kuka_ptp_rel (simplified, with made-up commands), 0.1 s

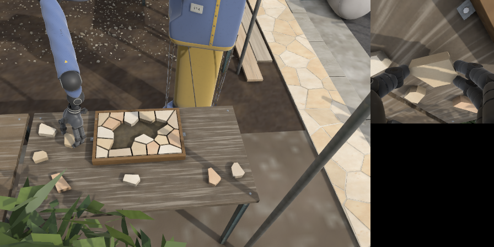R joints 99 62 -124 97 -59 -17 66, 768 -593 68, 23 -21 -95, 53 84 -6, 76, tips 0 -51 177, 15 47 178, -15 50 178. Torso joints 762. Base. Camera 1590 -16 1369, -62 -1 -79, -12 99 9

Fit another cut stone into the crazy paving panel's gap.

PTP_REL {A1 -1.18, A2 -0.22, A3 1.92, A4 0.21, A5 -1.75, A6 -0.04, A7 -3.61}
GRIP(61.6)
SET_torso({t1 3.8})
